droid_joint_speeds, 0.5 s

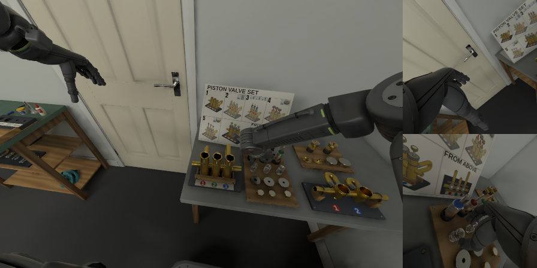R joints 115 15 -142 103 77 -69 141, 527 -163 67, 0 0 -100, 59 -81 0, 38, tips 13 14 104, 20 65 105, 5 65 105, -9 34 55, -18 33 50. L joints 168 75 -136 110 97 -81 30, 445 369 386, 0 0 -100, -100 0 0, 81, tips 13 10 103, 18 -89 104, 3 -90 105, -11 -90 102, -24 -88 86. Torso joints 696. Base. Camera 135 14 560, 72 11 -68, 15 -99 0

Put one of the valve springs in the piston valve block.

[-0.09, -0.03, -0.02, -0.05, -0.06, 0.02, 0.05, 0.60, 0.000, 0.013, -0.001, 0.000, -0.008, -0.001, 0.000, -0.008, -0.001, 0.000, 0.000, 0.000, 0.000, 0.000, 0.000, 0.00, 0.00, 0.00, 0.00, 0.00, 0.00, 0.00, 0.00, 0.000, 0.000, 0.000, 0.000, 0.000, 0.000, 0.000, 0.000, 0.000, 0.000, 0.000, 0.000, 0.000, 0.000, 0.000, 0.000, 0.000, 0.000, 0.000]
